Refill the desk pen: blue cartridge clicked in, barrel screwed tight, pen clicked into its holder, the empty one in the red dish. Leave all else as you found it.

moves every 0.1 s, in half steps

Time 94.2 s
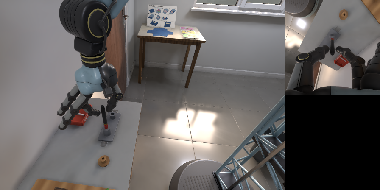C539 R469590339500600500412500452017t500479676i530625657m500519678r470624657e533452408

Rt500505500m500495500
Rt500505500m500495500
Rt500505500m500495500
Rt500502499m500497499
R500502500500504500500t500506497i500496504m500491496r500496503
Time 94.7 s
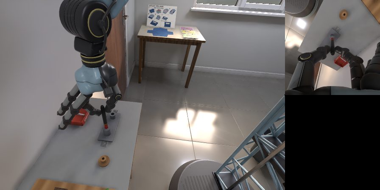C539 R469590339500600500412500452011t500482677i530625657m500516679r470624657e533452408

R500502500500524500500t500510495i500493506m500484493r500493506
R500500500500548500500t500511495i500493506m500483492r500492506
R500500500500568500500t500511496i500492506m500483493r500492506e502508502
R500500500500580500500i500492506r500492506
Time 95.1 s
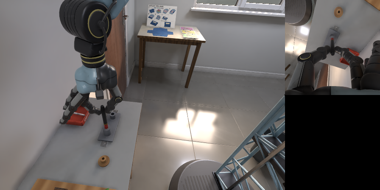C539 R469590339500600500402500479008t500483675i530617663m500515677r470616664e533453408

R500498500500584500500i500492506r500492505e505510505
R500500500500586500500i500492505r500492505
R500500500500586500500i500492505r500492505e505510505
R500500500500584500500i500492505r500492505
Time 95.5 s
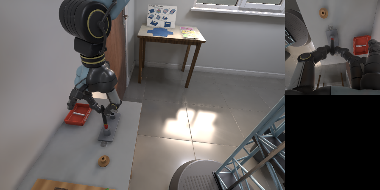C539 R469590339500600500408500539008t500483676i530607670m500515678r470606670e534454409

R500500500500584500500i500492504r500492505e505512505
R500500500500584500500r500492504
R500500500500586502500
R500500500500586502500i500495502e509512509
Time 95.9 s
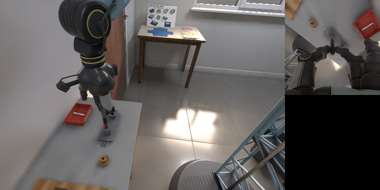C539 R469590339500600500446500584008t500483676i530599674m500515678r470597676e535456409

R500500500500586500500
R502500500498584500500
R500500500500586500500e507510507
R500500500500588500500
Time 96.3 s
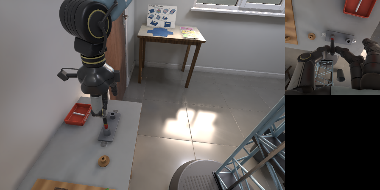C539 R469590339500600500504500600008t500483676i530595676m500515678r470596676e536459411

R500500500500588500500
R500500500500588500500e507516505
R500500500500588500500
R500500500500590500500e507518505
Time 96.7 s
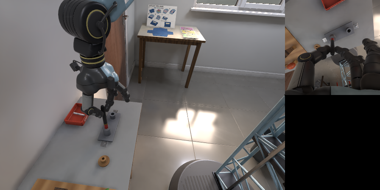C539 R469590339500600500562500579008t500483676i530595676m500515678r470596676e537462412

R500500500500590500500
R500500500500588500500e507518505
R502500500500588502500
R502500500500588502500e511520508
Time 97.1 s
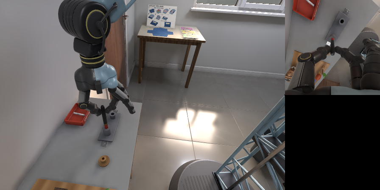C539 R469590339500600500596500527008t500483676i530595676m500515678r470596676e539465413

R500500500500588500500
R500500500500590500500e507522503
R500500500500590500500
R502500500500588500500
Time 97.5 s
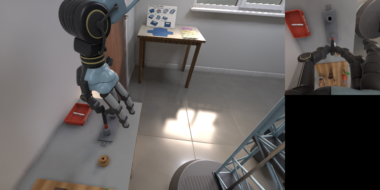C539 R469590339500600500594500465008t500483676i530595676m500515678r470596676e540469414

R502500502500588500500e511522506
R500500500500588500500
R500500500500580500500
R500500500500566500500e509516505
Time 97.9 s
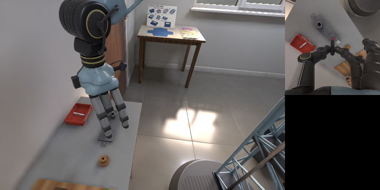C539 R469590339500600500557500418008t500483676i530595676m500515678r470596676e542473415

R500500500500540500500
R502500500500516500500
hold
hold
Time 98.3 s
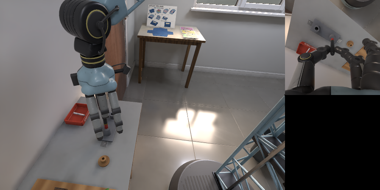C539 R469590339500600500541500409008t500483676i530595676m500515678r470596676e543474416

Rt500509497m500487495r500499500
Rt500503499m500495498
Rt500499500m500501500r500501500
R500500500500496500500r500501500
R500500500500476500500t500499500
R500500500500452500500t500499500m500501500
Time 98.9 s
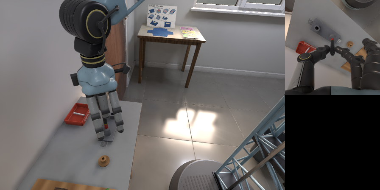C539 R469590339500600500547500411012t500481676i530595676m500517678r470596676e543474415

R500500500500430500500t500497500m500502500e493486497
R500500500500418500500t500494500i500509496m500506500r500508496
R500500500500412500500i500517491m500505500r500517490
R500500500500410500500i500517490r500518489e491480495
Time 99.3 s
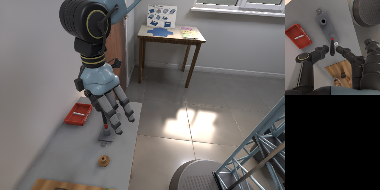C539 R469590339500600500586500449021t500477676i530603672m500521678r470604672e541470414

R500500500500410500500i500516489r500516489
R500500500500412500500i500514490r500513490
R500498500500412500500i500511492r500509493e491484493
R500500498500412500500i500506495r500506495
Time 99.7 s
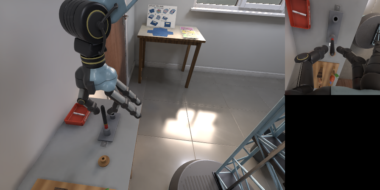C539 R469590339500600500600500509024t500475676i530622659m500522678r470622659e539466413

R500500500500412500500
R500500500500412500500i500502498e491484493
R500498500500412500500
R500498500500412500500e495488497
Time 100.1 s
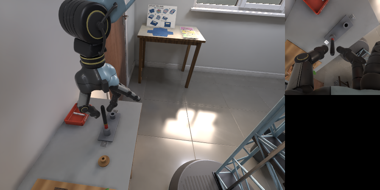C539 R469591339500600500575500566024t500475676i530622659m500522678r470624657e537463412

R500498500500410500500
R500500500500410500500
R500500500500412500500e498488498
R500500500500412500500
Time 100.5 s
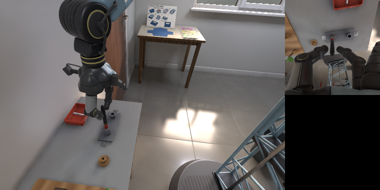C539 R469590339500600500521500598024t500475676i530622659m500522678r470625657e536459411

R500500500500414500500
R500498500500414500500e493488493
R500500498500416500500
R502500500500416500500
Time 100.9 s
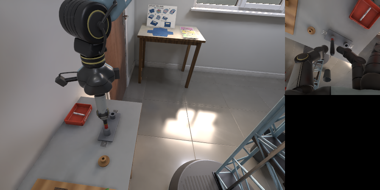C539 R469590339500600500468500595024t500475676i530622659m500522678r470625657e535457410

R500498500500416500500e498490498
R500500500500414500500
R500500500500414500500
R500502500500416500500e495494495
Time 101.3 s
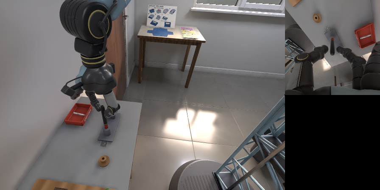C539 R469591339500600500416500554024t500475676i530622659m500522678r470625657e534455409

R500498500502416500500
R500498500502416500500e495494495
R500498500500414500500
R500502498500416500500
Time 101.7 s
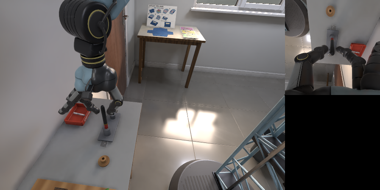C539 R469590339500600500400500496024t500475676i530622659m500522678r470625657e533453408

R500500500500424500500e498496498
R500498498500436500500
R500500502500460500500
hold
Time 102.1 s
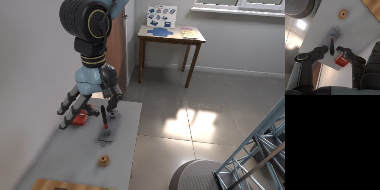C539 R469590339499600500412499453024t500475676i530622659m500522678r470625657e533452408

R500500500
hold
hold
Rt500504500i500502498m500497500
Rt500506500m500495500
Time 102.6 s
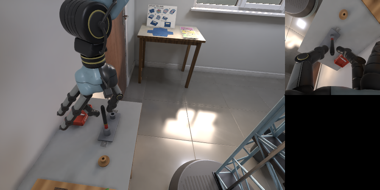C539 R469590339500600500412499452021t500477676i530622659m500521678r470625657e533452408

Rm500495500
Rt500506500m500495500
Rt500506500m500495500
Rt500501500m500495500
Rt500504498m500495498
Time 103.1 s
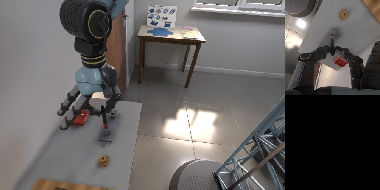C539 R469590339499600500412499453011t500481677i530622660m500516679r470625657e533452408

R500500500500504500500t500510496i500500499m500486494r500495505
R500500500500524500500t500517493i500496503m500477489r500493506
R500500500500548500500t500518492i500493505m500475488r500493506e505506505
R500498500500568500500t500518492i500494505m500474488r500492506
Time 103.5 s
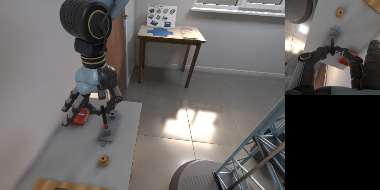C539 R469591339500600500404500473008t500483676i530612668m500515678r470618663e533453408

R500498500500578500500i500496503r500492506
R500498500500584500500r500492506e502506502
R500498500500586500500i500498501r500492505
R500498500498586500500r500492505e507512507
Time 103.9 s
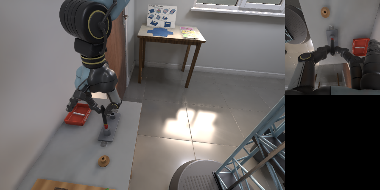C539 R469590339500600500405500532008t500483676i530608670m500515678r470607670e534454409

R500500500500584500500
R500500500500584500500i500496502r500494503e505510505
R500500500500584500500i500495503
R500498500500586500500i500495503r500496502e507510507
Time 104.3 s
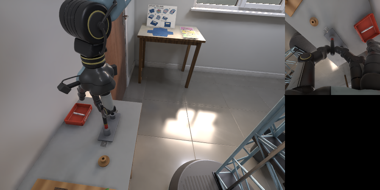C539 R469591339500600500440500580008t500483676i530604672m500515678r470601674e534456409

R500498500500586500500i500495503r500495502
R500500500500586500500e507512507
R500500500500584500500
R500500500500586500500i500499500r500498501e509514509
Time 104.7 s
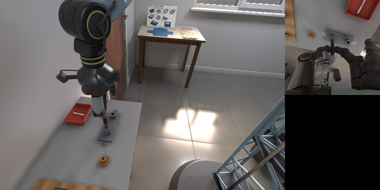C539 R469591339500600500496500600008t500483676i530601674m500515678r470596676e535458410

R500500500500588502500
R502500500500588502500i500499500
R500500500500588500500i500497501e507512507
R500500500498588500500
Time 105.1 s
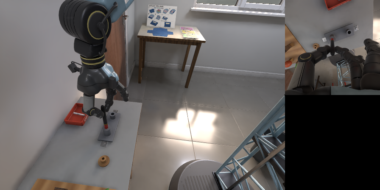C539 R469591339500600501556499583008t500483676i530598675m500515678r470595676e536461411

R500500500498590500500i500496501
R502500500500590500500e507518505
R502500500500588500500
R500500500500588500500e511522508
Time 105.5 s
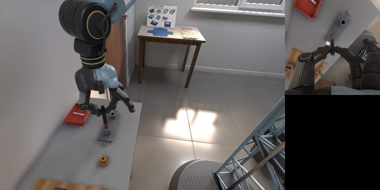C539 R469591339500600500594500534008t500483676i530595676m500514678r470595676e538464413

R500500500500588500500
R500500500500588500500
R500500500500588500500e511518508
R502500500500590500500
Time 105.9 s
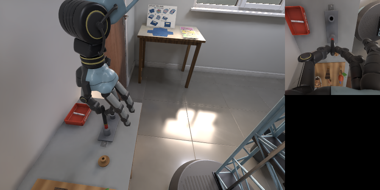C539 R469591339501600500596499473008t500483676i530595676m500515678r470595676e540468414

R502500500500590500500e511524506
R500500500500588500500
R500500500500588500500e511520506
R500500500500580500500
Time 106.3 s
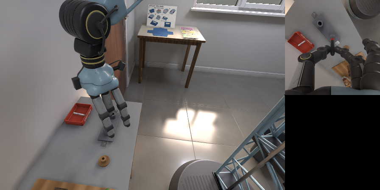C539 R469591339501600499562499421008t500483676i530595676m500515678r470595676e542472415

R502500500502566500500e509518505
R500500500502540500500
hold
hold
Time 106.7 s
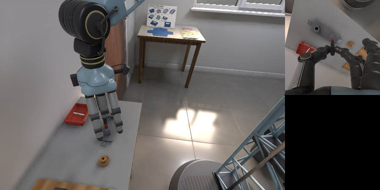C539 R469591339501600500541500409008t500483676i530595676m500515678r470595676e543475415

hold
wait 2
R502500500500502500500
hold
hold
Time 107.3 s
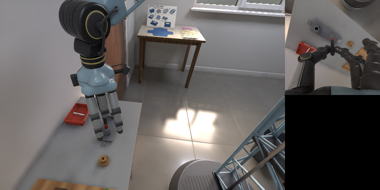C539 R469591339501600500541499409008t500483676i530595676m500514678r470595676e543475415

R500500500500516502500
R500500500500532502500
R500500500500540500500
R500500500500538500500
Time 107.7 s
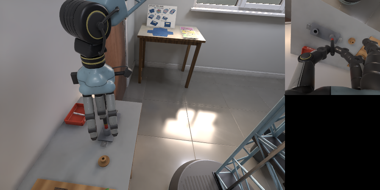C539 R469591339500600500521500402008t500483676i530595676m500515678r470595676e543475416

R500500500500524500500
R500500500500510500500
hold
R500500500
hold
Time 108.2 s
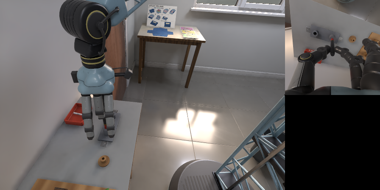C539 R469591339500600499514499401008t500483676i530595676m500514678r470595676e544476416

hold
Rt500513495m500480491
Rt500504498m500493497
Rt500499500m500500501
R500496500m500501500e502508500
R500482500t500499500e505498503
R500462500m500500499
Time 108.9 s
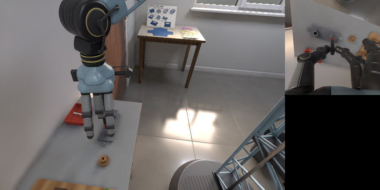C539 R469588339500600500514500401012t500481676i530595676m500517678r470595676e544476416

R502440500501498504500t500497499i500502499m500502499r500502499
R508428497501492508500t500494500i500511495m500507500r500511494
R524428497505480519500t500491500i500516491m500510500r500517491
R538438496509468531500t500489500i500520488m500511500r500516490e548450537
